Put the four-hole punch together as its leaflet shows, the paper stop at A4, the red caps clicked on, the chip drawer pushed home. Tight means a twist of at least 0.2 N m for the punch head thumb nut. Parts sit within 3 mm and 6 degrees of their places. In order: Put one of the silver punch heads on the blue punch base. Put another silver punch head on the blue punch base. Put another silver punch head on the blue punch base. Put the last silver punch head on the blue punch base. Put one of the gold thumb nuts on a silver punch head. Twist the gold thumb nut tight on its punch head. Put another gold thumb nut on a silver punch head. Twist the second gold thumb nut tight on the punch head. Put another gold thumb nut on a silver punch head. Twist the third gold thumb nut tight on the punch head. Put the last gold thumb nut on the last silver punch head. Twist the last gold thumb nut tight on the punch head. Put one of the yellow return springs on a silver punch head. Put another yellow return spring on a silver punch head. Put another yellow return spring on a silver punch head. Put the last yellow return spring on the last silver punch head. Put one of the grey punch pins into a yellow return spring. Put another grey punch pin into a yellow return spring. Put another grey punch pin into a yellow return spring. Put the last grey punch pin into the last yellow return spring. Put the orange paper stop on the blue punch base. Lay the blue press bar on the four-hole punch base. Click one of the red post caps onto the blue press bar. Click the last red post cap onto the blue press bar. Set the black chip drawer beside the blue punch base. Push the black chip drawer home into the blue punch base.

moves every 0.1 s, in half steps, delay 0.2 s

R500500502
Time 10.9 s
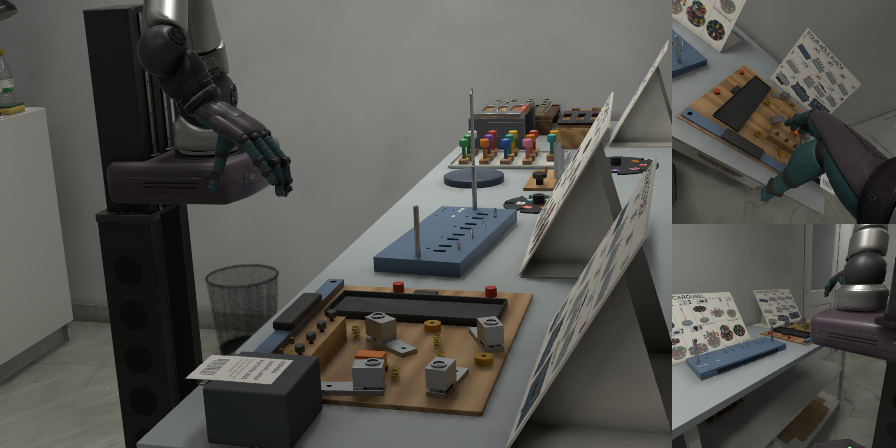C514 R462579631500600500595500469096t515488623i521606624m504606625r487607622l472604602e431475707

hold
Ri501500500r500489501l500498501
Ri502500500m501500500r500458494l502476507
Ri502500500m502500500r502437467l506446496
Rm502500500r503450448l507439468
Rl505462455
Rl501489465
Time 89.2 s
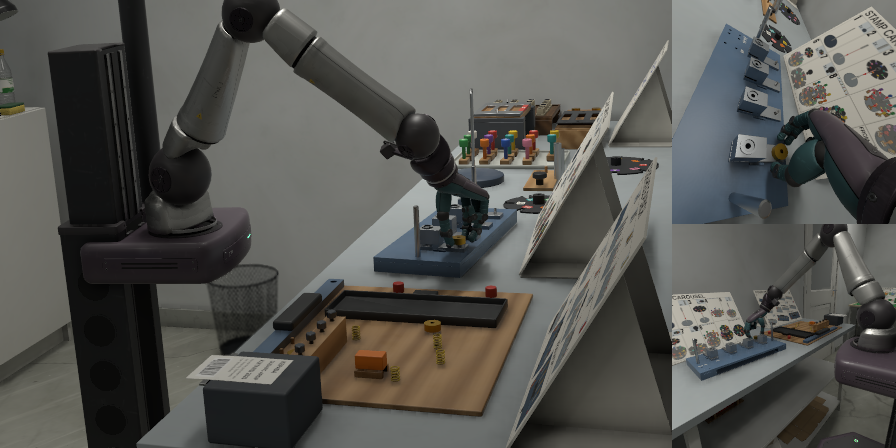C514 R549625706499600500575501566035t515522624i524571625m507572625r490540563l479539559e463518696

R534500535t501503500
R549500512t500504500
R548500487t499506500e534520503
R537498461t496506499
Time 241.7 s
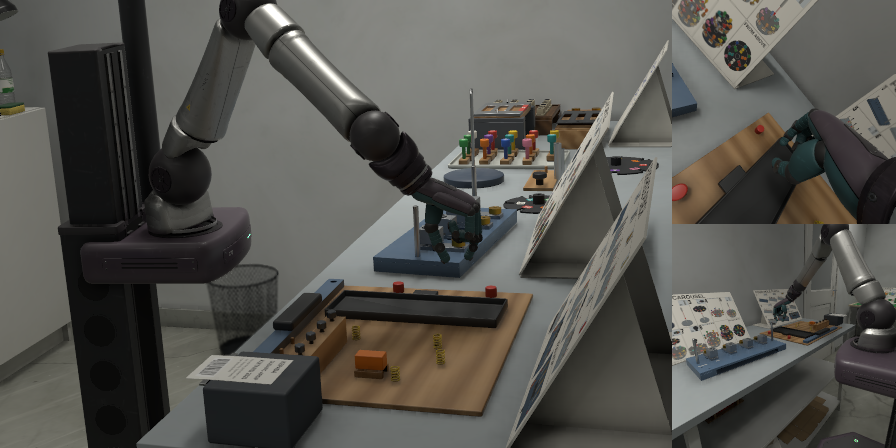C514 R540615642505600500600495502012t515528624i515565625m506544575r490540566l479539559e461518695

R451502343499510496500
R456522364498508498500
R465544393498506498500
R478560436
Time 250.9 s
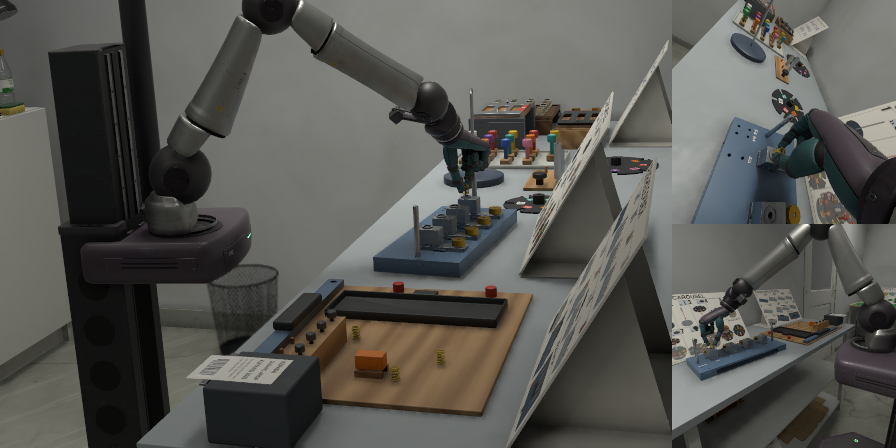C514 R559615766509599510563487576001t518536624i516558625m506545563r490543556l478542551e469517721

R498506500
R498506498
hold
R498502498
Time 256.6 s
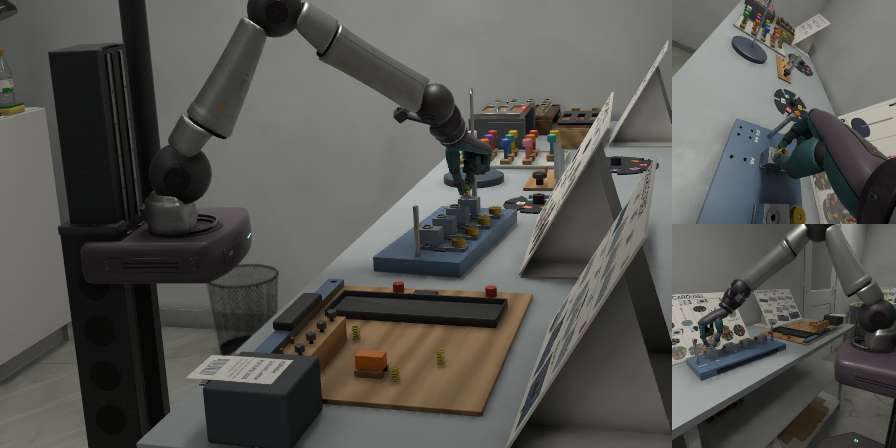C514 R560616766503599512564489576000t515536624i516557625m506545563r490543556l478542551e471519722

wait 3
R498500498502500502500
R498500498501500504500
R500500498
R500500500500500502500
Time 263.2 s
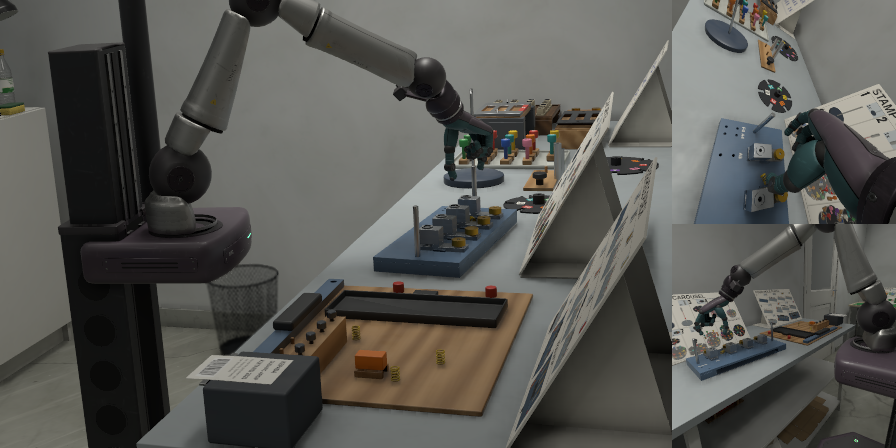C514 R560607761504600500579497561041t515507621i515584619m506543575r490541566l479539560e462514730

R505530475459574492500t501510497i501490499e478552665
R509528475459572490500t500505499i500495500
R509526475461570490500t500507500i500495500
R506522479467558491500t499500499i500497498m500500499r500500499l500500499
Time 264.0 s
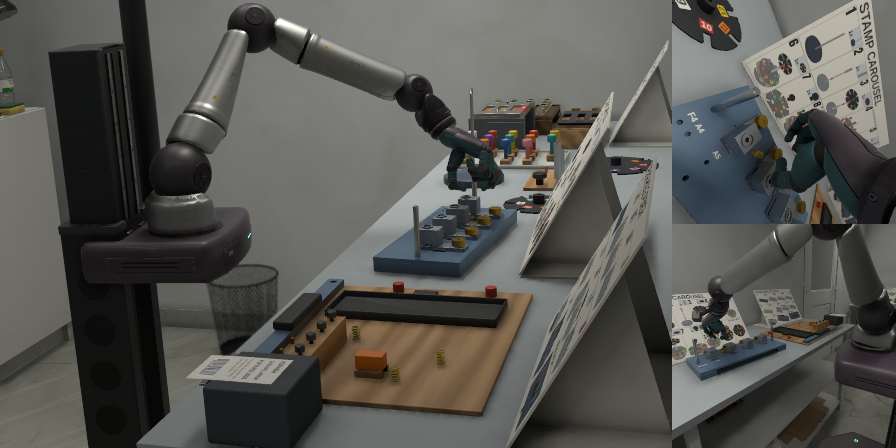C514 R562617752496592460599500489016t516524606i517566607m506543574r490540566l479539559e456531775

Rt500506497i501493497m500500498r500501498l500501498
Rt500501500i500501500m500500501r500501500l500500499
R498500500
Ri499504502r500500501l500500501
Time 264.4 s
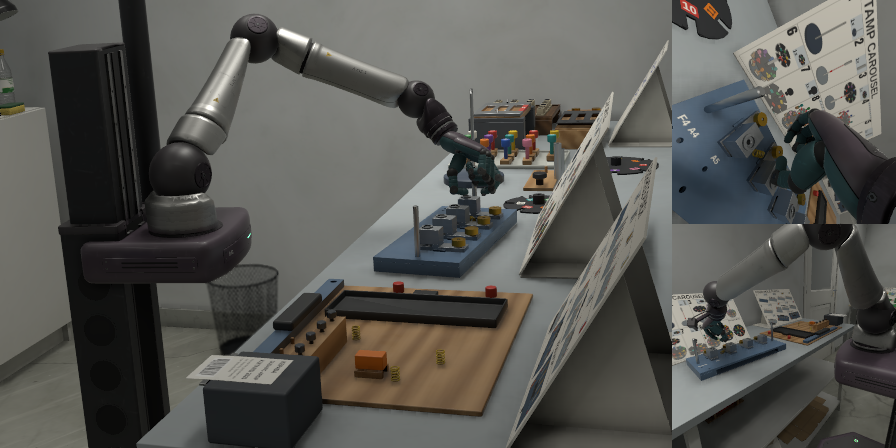C514 R563618751494590457599498483011t517527605i518563607m507543573r490540566l479539559e456535779

hold
hold
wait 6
R490508498489506504500
R484516497480510506500
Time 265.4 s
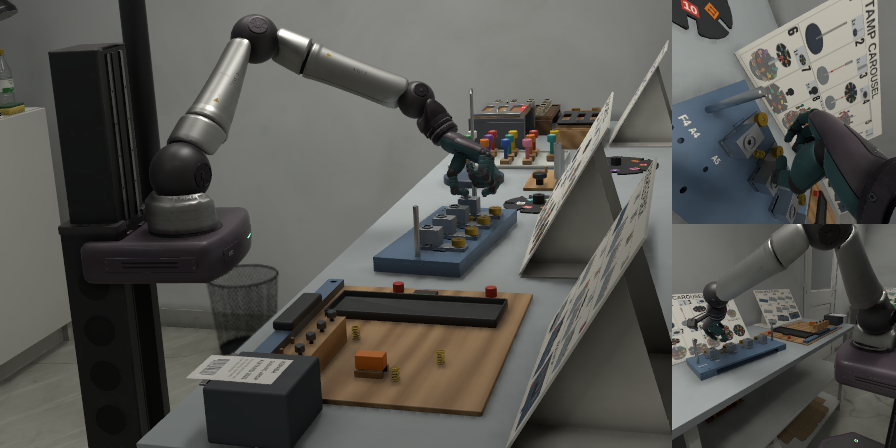C514 R563619751494590457599498483012t517528606i517566608m507543575r490540566l478539559e457535779

R484526499480508506500
R490530498487504503500
R495532497
R498532498498502500500
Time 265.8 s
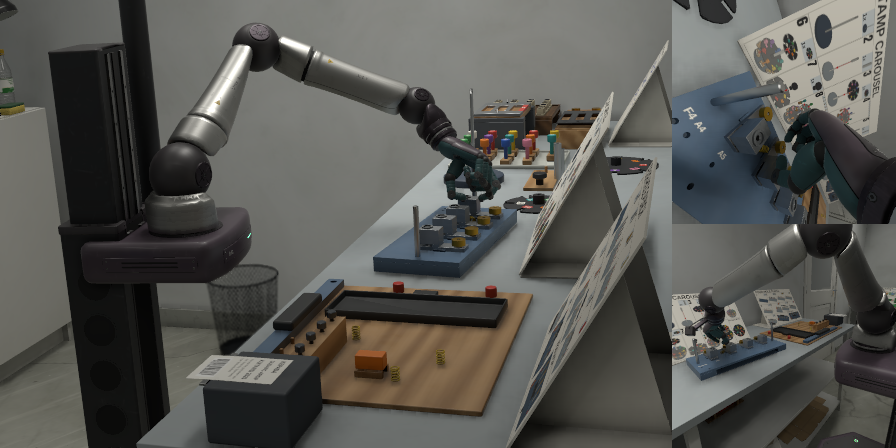C514 R561621751490586449598499479012t517528606i517566608m507543575r490540566l478539559e457540783

R498532500
R498532500
R498530500
R496526497
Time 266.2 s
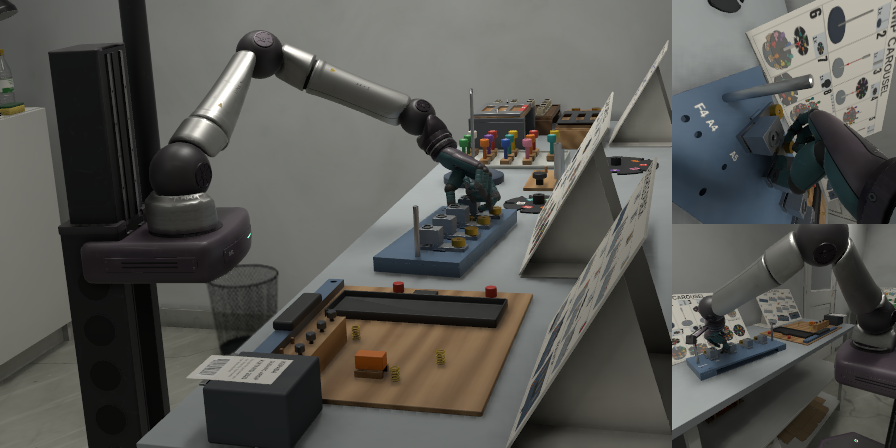C514 R560627751489585448598499478012t517528606i517566608m507543575r490540566l478539559e458544786

R498518498
hold
hold
hold
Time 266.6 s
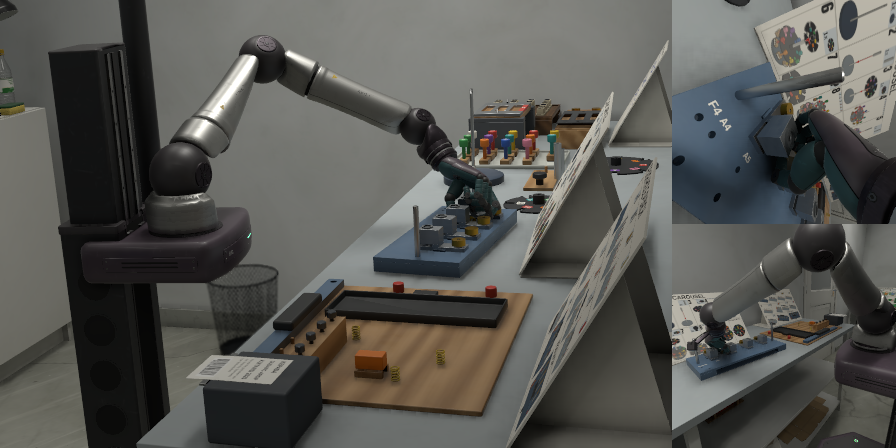C514 R560631751489585448598499478012t517528606i517566608m507543575r490540566l478539559e459547787

hold
R498500500
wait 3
Rt500505500i501495500
hold
Ri500495500
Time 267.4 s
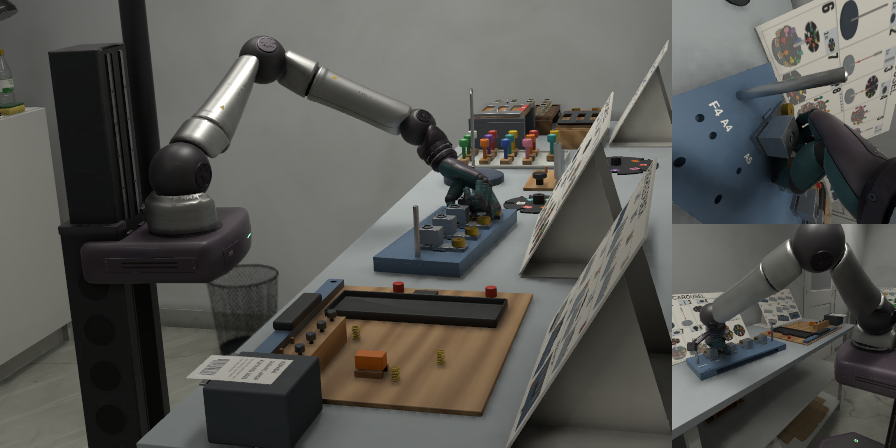C514 R560632751489585448598499478012t517528606i517566608m507543575r490540566l478539559e459547787

Ri500495500
Rt500501500i500495500
Rt500502500i500495500
R496500497t500499500i500499500
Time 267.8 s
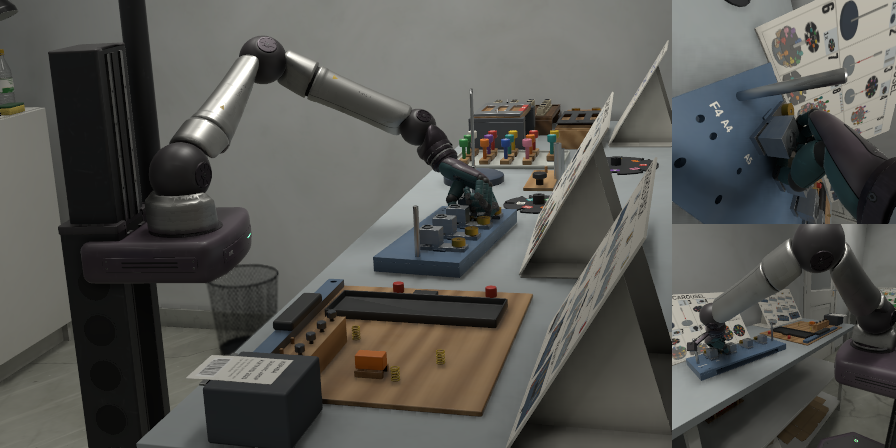C514 R561632751489585448598499478005t517533606i518561608m507543575r490540566l478539559e459547787

Rt500501499i500498499m500500499r500500499l501500499
Rt501503498i501496498m500500497r500500497l501500497
hold
Rt501504498i501495498m500500497r500500497l501500497
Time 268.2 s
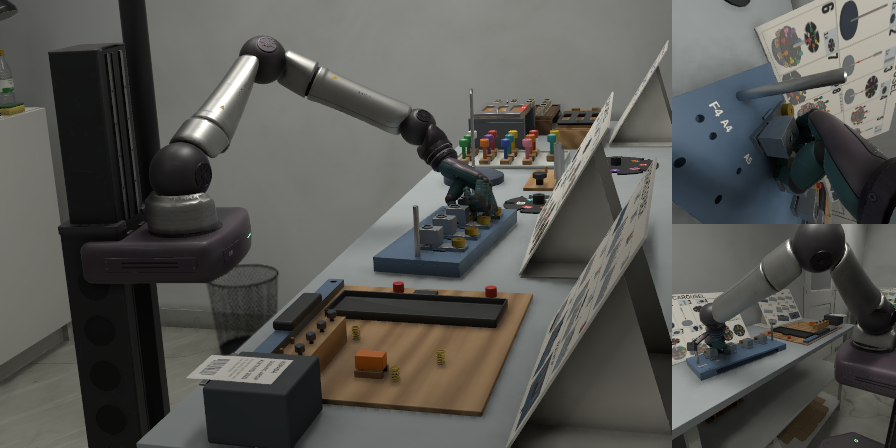C514 R561632751489585448598499478004t517532606i518558608m507543574r490540566l478539559e459547787

Rt500504499m500500497r500500497l501500498
Rm500500497r500500497l500500498
Rm500500497r500500497l500500498
Rm500500497r500500497l500500498
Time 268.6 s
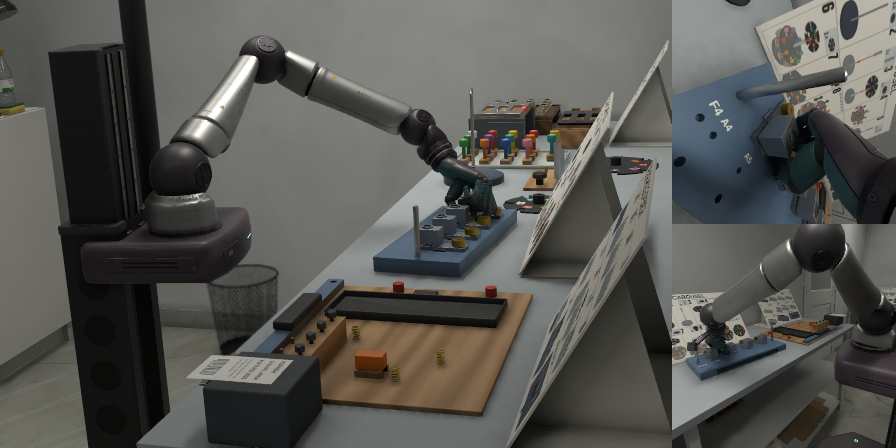C514 R560632751489585448598499478002t518534605i519558607m507543570r490540562l479539556e459547787

hold
Rm500500497r500501498l500501498
R498498498
R498494498
R498488498m500501498r499501499l500501499
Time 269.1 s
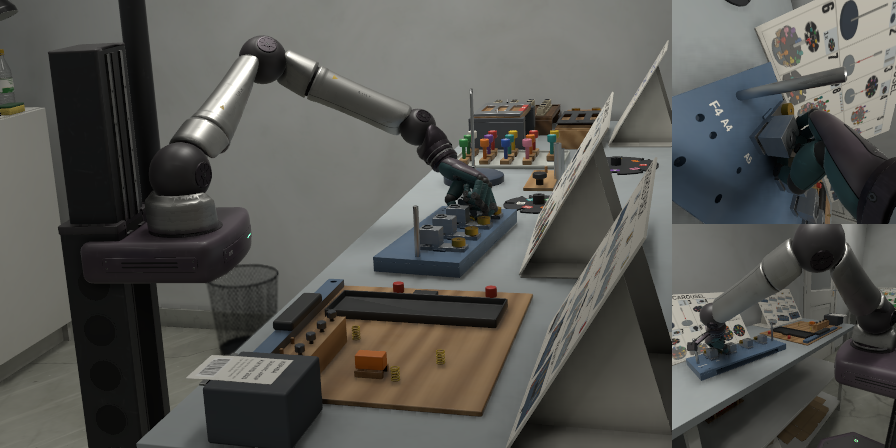C514 R560632751489585448598499478002t518534606i519558607m507543565r491541558l479540552e459547787

R498480498t500502499i501497498
R498474500t500501500i500498499m500501501r499501500l500500501
R498468500m500500503r500500502l500499502
R498464500
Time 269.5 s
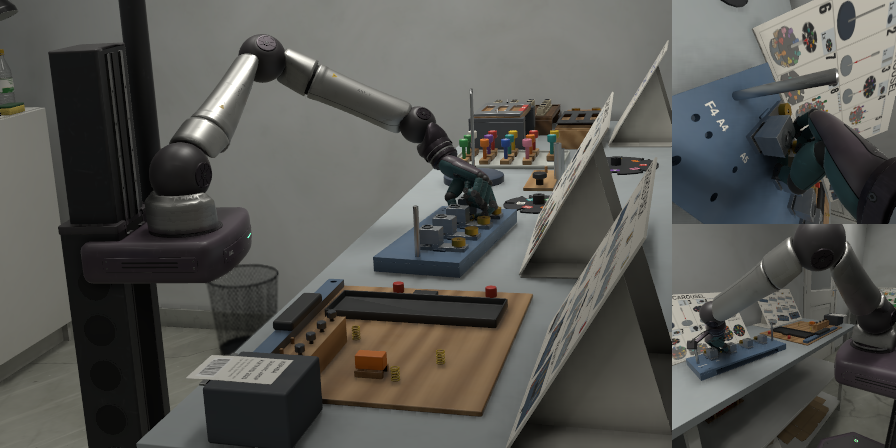C514 R560630751489585448598499478002t518534606i519558608m507544563r490541557l478541551e459546787

R498460498m500500502r500500502l501500502
R498458500
R496460499
R496464499
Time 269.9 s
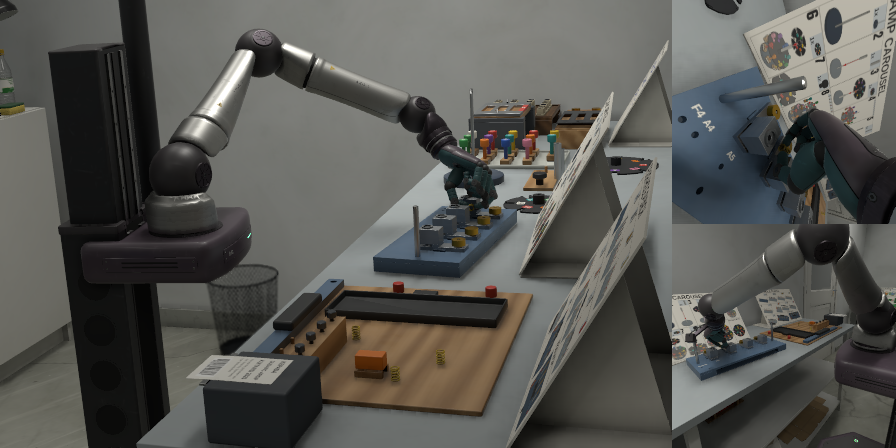C514 R560624751489585448598499478003t518534606i518558608m507544566r490541559l478540554e458543785

R496470497
R498478498
hold
Rm500500501r500500501
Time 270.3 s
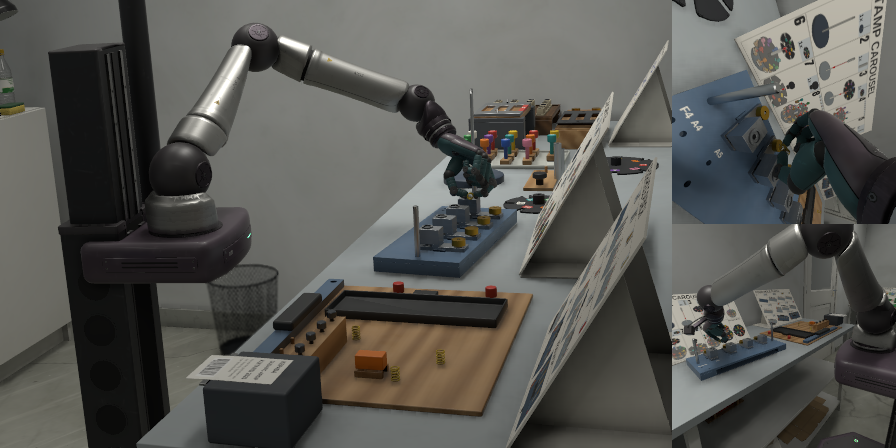C514 R560619751489585448598499478003t518534606i518558608m507544567r490542560l479541554e456540784

hold
hold
R498494500507508495500
R498490502514516491500
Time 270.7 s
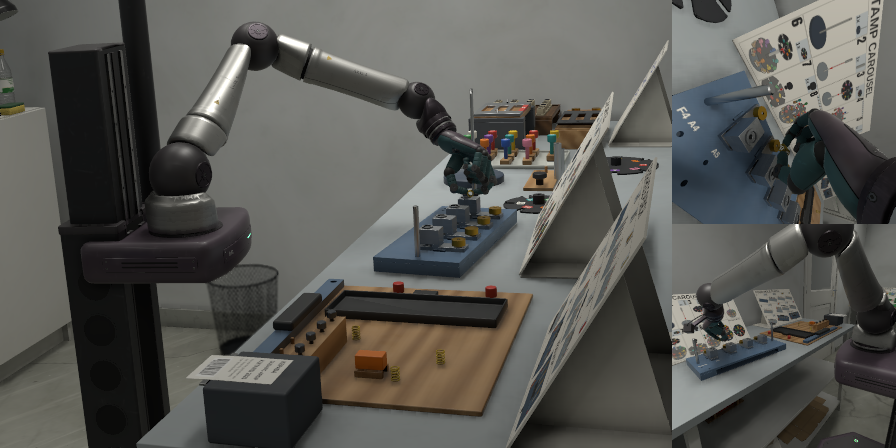C514 R560618751489585448598499478003t518534606i518558608m507544567r490542561l479541554e456539783

R499486504526532481500
R499488506538546473500
R498490508548558467500
R498492510555568462500
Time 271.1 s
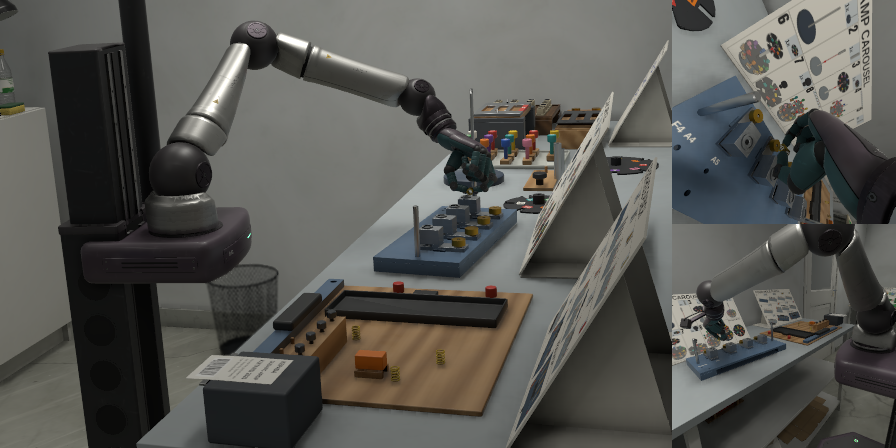C514 R560617752490590457594495467003t518534606i518558608m507544568r490542561l479541554e456539783

R496494509559572461500
R494496509561574460500
R494498511561572460500
R493500513558572459500
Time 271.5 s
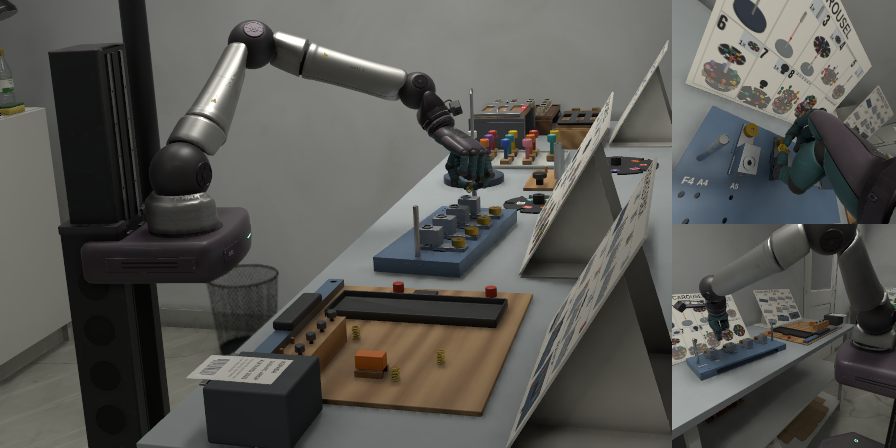C514 R561616755500599490574493433003t518534606i518558608m507544568r490542561l479541554e455539783

R490502516543570450500e459542551
R490502518525572440500e439588586
R489502524508572430500
R488502526503574427500t500503499i501496499
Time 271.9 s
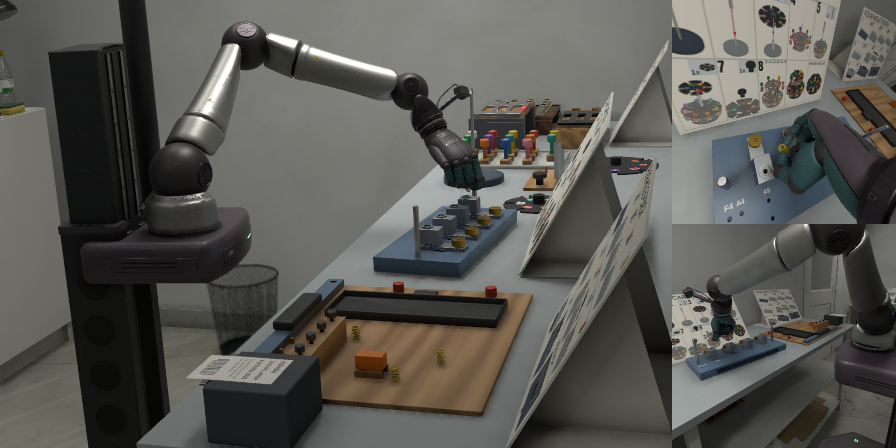C514 R561616758527595515539503408003t518534606i518558608m507544568r490542561l479541554e451539786

R490502527501574427500i501496498r500500499
R492504527501572427500t500504498i501495498m500500499r500500498l500500499
R494506527500568431500m500500498l500500498
R495510525501564435500i501495497m500500497r500501497
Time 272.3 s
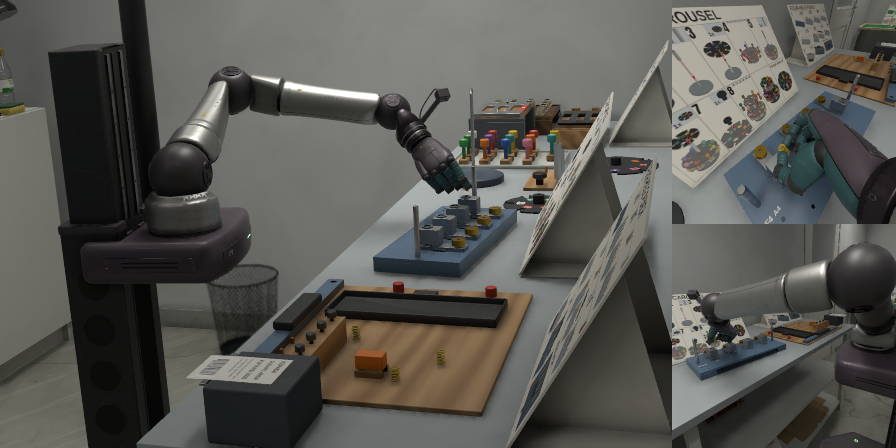C514 R561616762565576496497497400002t518534606i519557608m507544568r490542560l479541554e440564803

R496510520501552447500l500501498
R497510514500540461500t500503499i501496498l500501499
R499508506501522478500
R500508502t500502499i500497498m500500501r500499501l501499502
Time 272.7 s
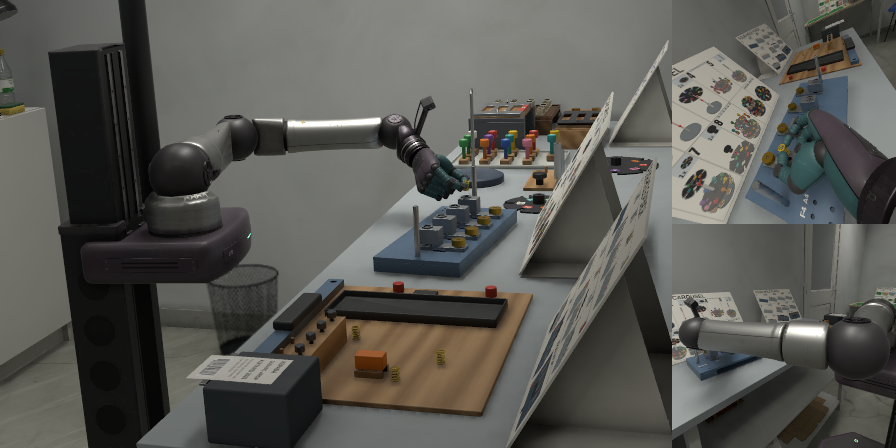C514 R561617765582549470463504407002t518534606i519557608m507544565r490542557l478541552e439590807

R500506500501502496500m500500502r500499502
Rm500500503r500499502
R498502498r500500502l500500501
hold
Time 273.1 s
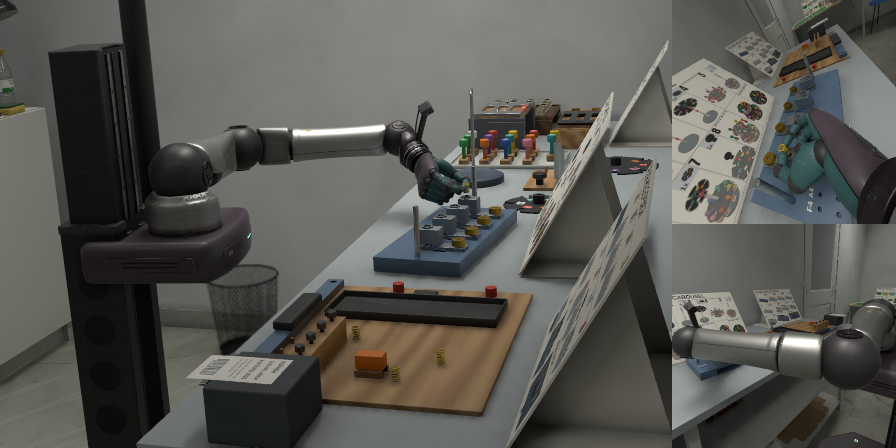C514 R561618766583544464458507410002t518534606i518557608m507544566r490542559l479541553e441596807

hold
hold
R496500497496500501500
R496500497489500504500
R496502497
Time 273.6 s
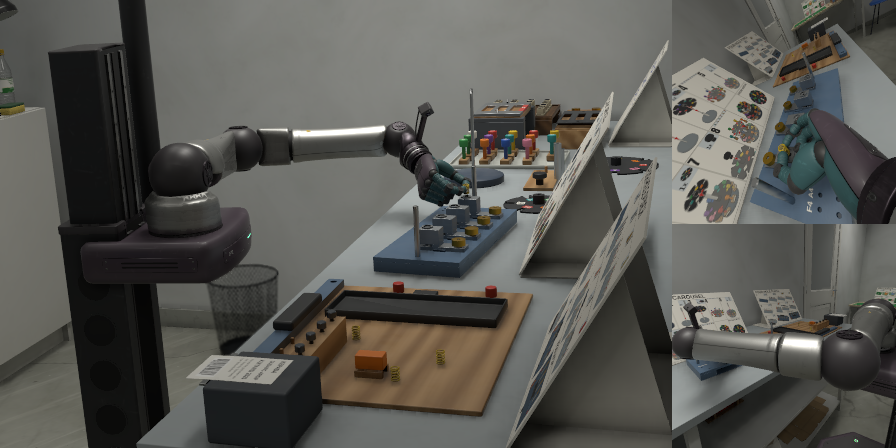C514 R561618765583544464458507410002t518534606i518557608m507544567r490542560l478541554e441596807

R496502497
R496502497498502502500
R498502498
hold
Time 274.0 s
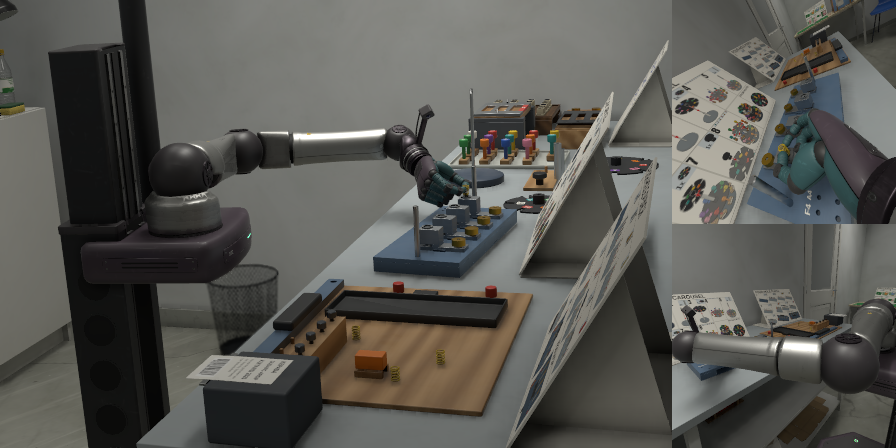C514 R561619765582543462457502410002t518534606i518557608m507544567r490542560l478541554e442598807

hold
hold
R498498498498500500500
R498500498498498502500
hold
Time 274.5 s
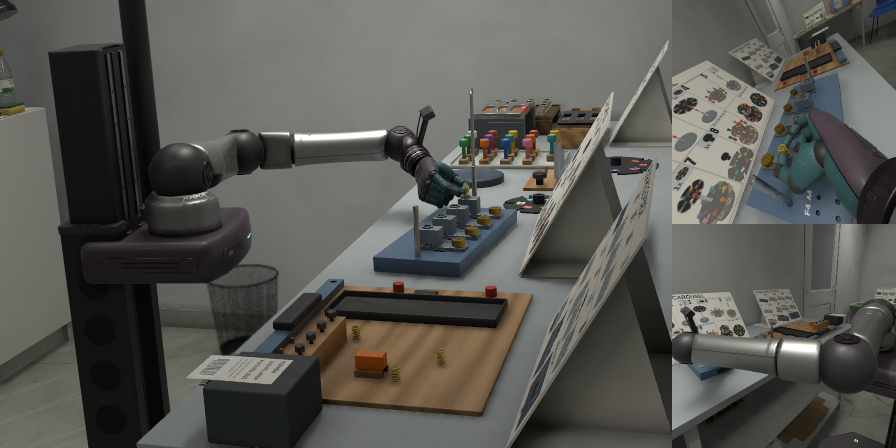C514 R561619765581544461457501410002t518534606i518557608m507544567r490542560l478541554e442598806

R498502498
hold
R498502498
R498502498
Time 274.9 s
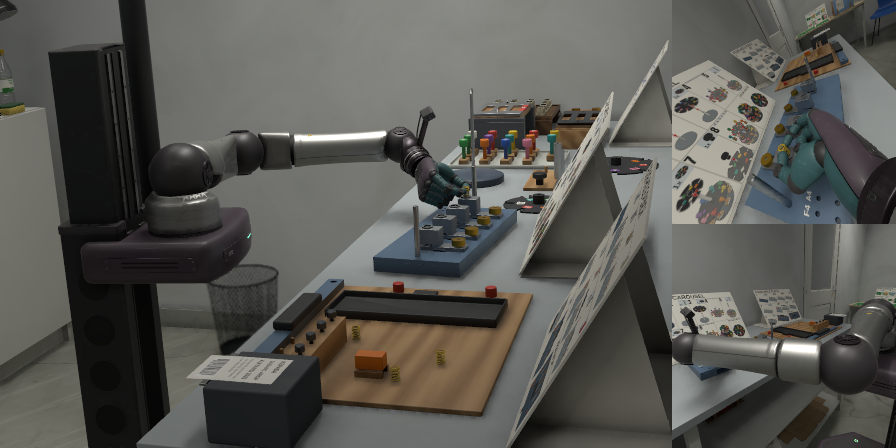C514 R561620765581544462457500410002t518534606i518557608m507544567r490542560l478541554e442598806

hold
R498502500
R498500500
hold
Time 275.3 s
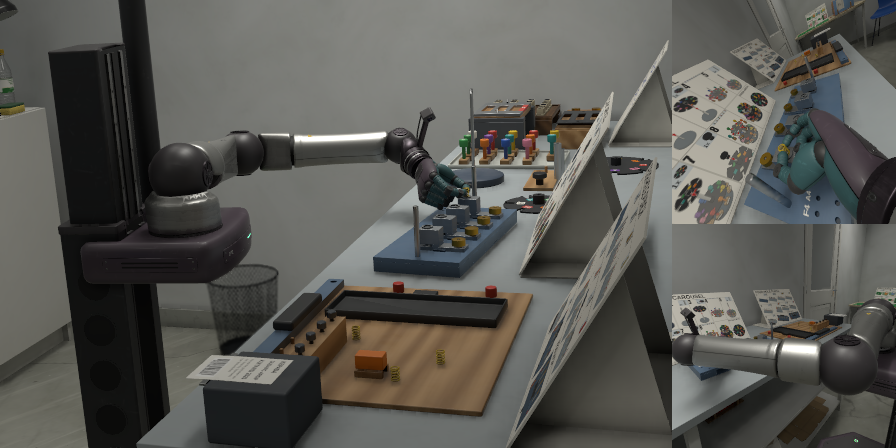C514 R561620765581544462457500409002t518534606i518557608m507544567r490542560l478541554e442598806

hold
Rt499501500i500498499
Rt499500500i500499500
Rt500498501i500502500
Rt500495501i499504500
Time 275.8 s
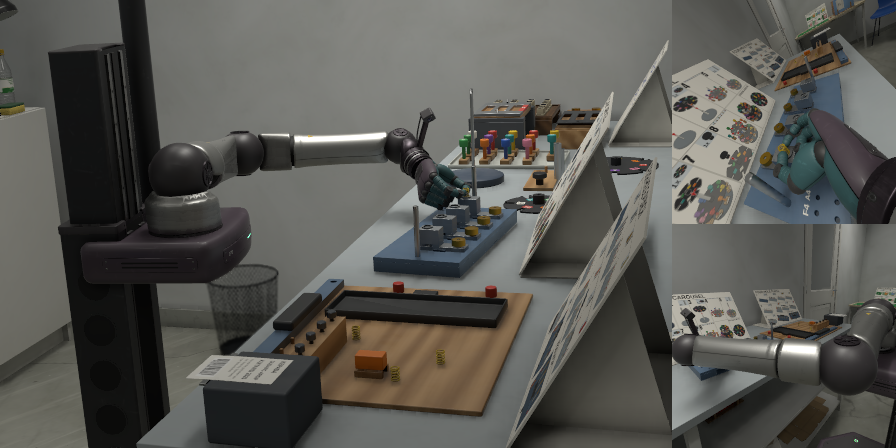C514 R561620765581544462457500409002t518534606i518557608m507544567r490542560l478541554e442599806

Rt500494500i499508499m500500502r500500502l500500501
Rt500496500r500499503l500499503
Rt500499500i500503500m500499505r500498503l501498503
Rr500499503l501499503
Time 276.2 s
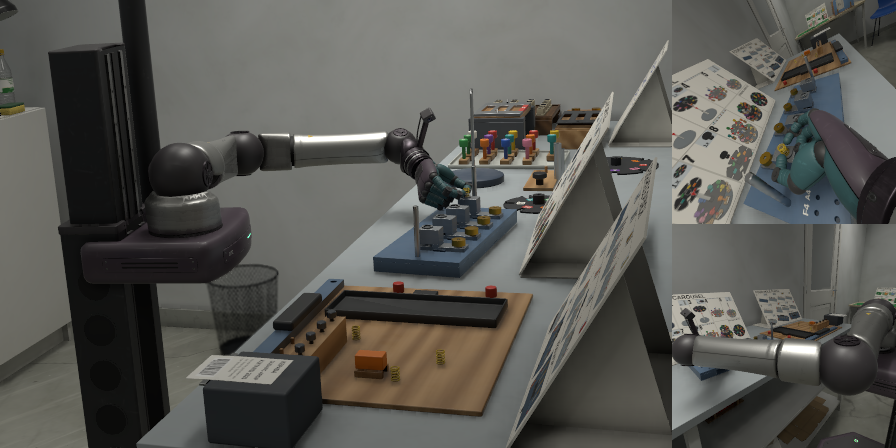C514 R561620765581544462457500409011t517528607i518564608m507544569r490541561l478541555e442599806

Rt500501499m499500504
Rr500500502l500500502
R498490498m500500501
R498474498
R497448493
